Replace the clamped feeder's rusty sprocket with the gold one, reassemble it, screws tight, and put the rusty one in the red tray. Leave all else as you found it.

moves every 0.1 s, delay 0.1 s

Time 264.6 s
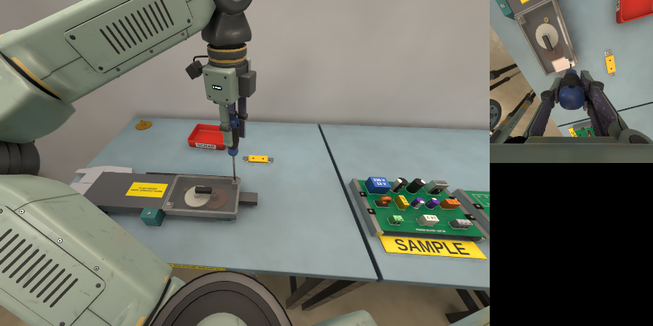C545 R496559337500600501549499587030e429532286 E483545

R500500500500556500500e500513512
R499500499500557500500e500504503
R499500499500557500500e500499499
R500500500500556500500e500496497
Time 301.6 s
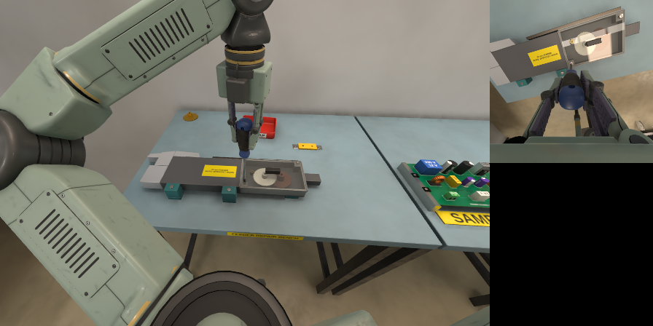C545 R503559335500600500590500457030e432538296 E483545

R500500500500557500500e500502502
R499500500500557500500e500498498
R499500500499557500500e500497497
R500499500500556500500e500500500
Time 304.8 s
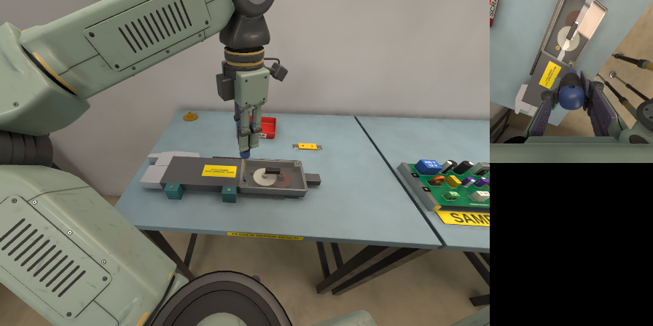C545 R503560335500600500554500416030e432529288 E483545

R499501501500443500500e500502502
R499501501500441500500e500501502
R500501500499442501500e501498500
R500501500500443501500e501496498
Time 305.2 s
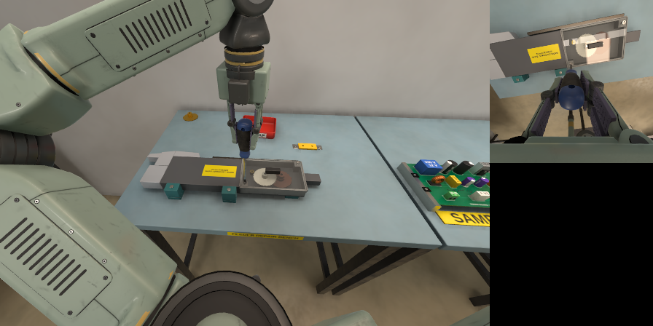C545 R504560335501600500599499487030e432530288 E483545

R499501500500443501500e500501501
R499501500499442500500e500502502
R499501500499442501500e501499500
R500501500499447501500e501498500
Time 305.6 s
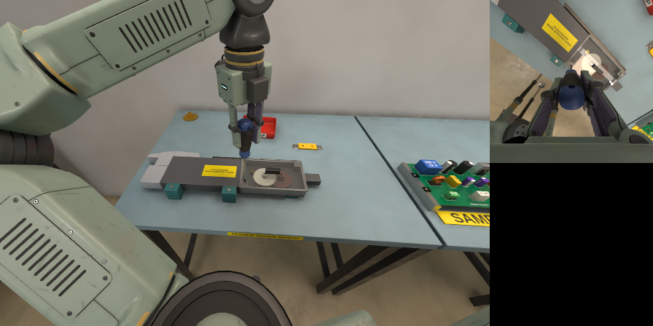C545 R503560335501600500574499568030e432530288 E483545

R500499500499469501500
R500498500499496501500
R499497499500525500500
R499498499500546500500
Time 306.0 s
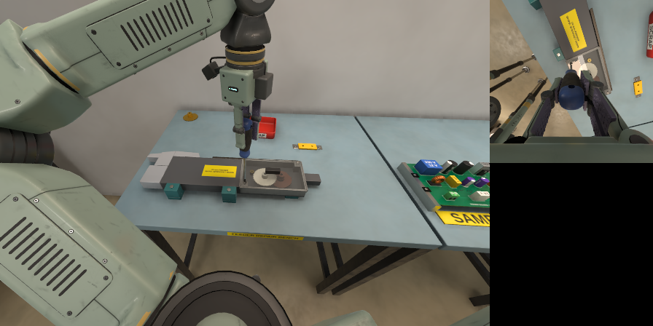C545 R503559335500600500551500586030e432529288 E483545

R500500500499555500500e500524524
R501500500499557501500e501515515
R501500500500557500500e500506505
R500500500500557500500e499501500
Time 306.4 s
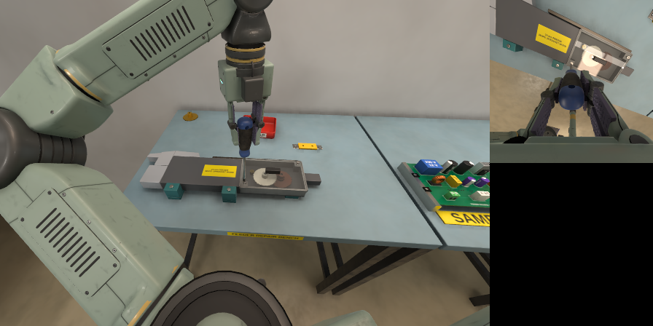C545 R503559335500600500598501521030e432537296 E483545

R499500500500558500500e499500499
R500500499500558500500e499500499
R500500500500557500500e499498497
R500500500500556500500e500497497
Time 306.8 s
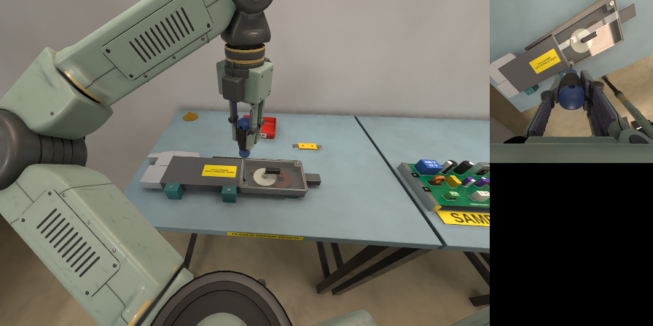C545 R503559335500600500579500439030e432538297 E483545

R499500500499557500500e499500499
R499500500500557500500e500502502
R500500500500558500500e500502502
R500500500500556500500e500502502
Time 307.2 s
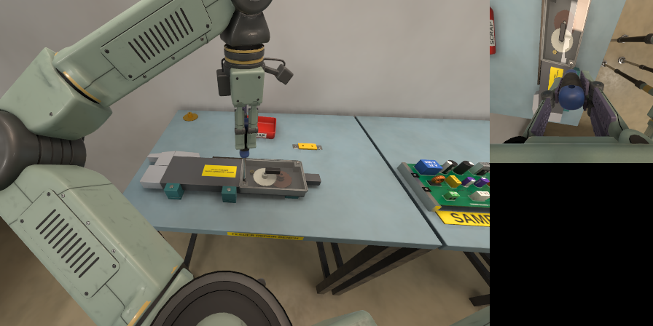C545 R503559335500600500505500400030e432538296 E483545

R500499500499557500500e500499499
R500499500499558500500e500497498
R500500500500557500500e500499499
R500500501500557500500e499500499
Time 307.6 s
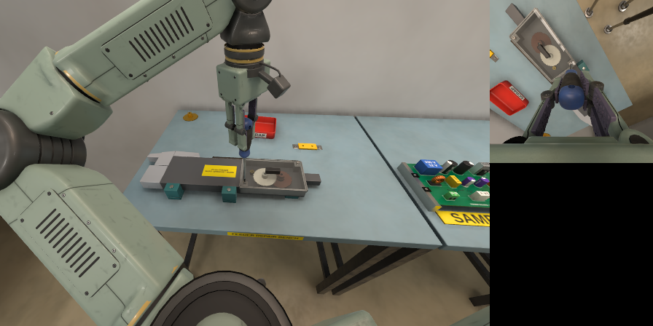C545 R503559335500600500427500432030e432538296 E483545

R500500501500557500500e500500500
R500500500500557500500e500500500
R500500500500558500500e500501501
R500500500500553500500e500504504
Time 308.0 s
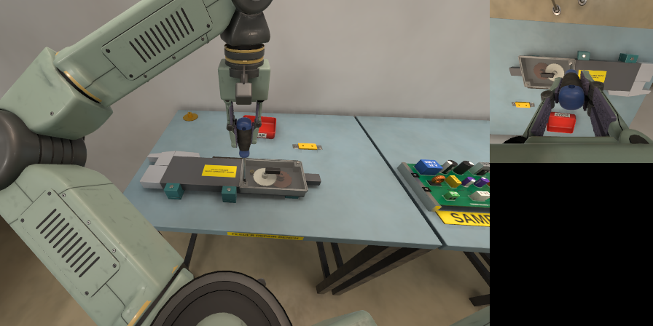C545 R503559335500600500401500512030e432538296 E483545

R500501500500533500500
R500503500
hold
R500501500
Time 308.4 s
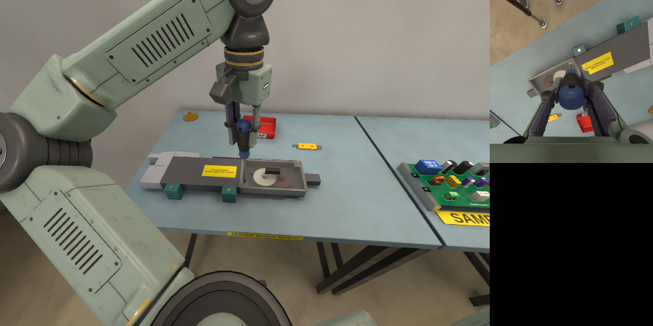C545 R503560335500600500414500550030e432540298 E483545

hold
hold
R500501500500476500500e499485486
R500501500500452500500
R500501500500443500500
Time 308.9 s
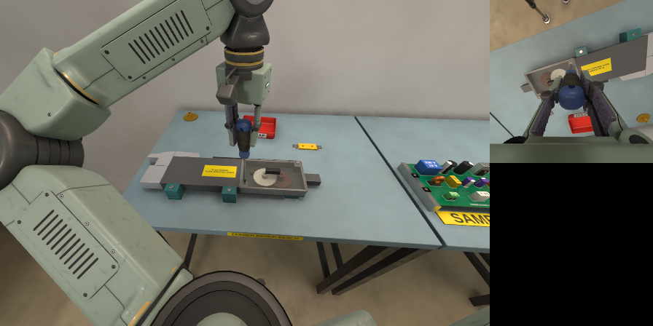C545 R503560335500600500404500527030e432538296 E483545

R500501500500442500500e503480481
R500501500500443500500e501494494
R500501500500442500500e500501501
R500501500500443500500e500501501
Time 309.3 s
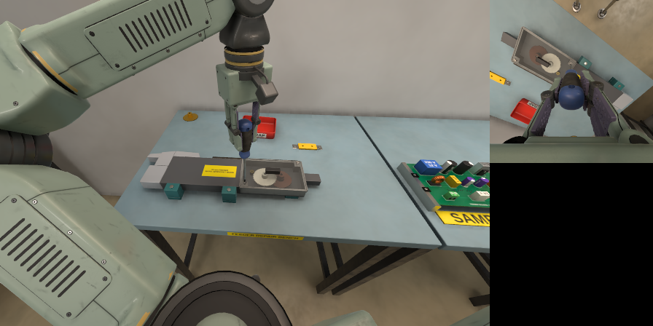C545 R503560335500600500417500444030e432529288 E483545

R500501500500442500500e500500500
R500501500500443500500e500500500
R500501500500443500500e500502502
R500501500500443500500e500502502
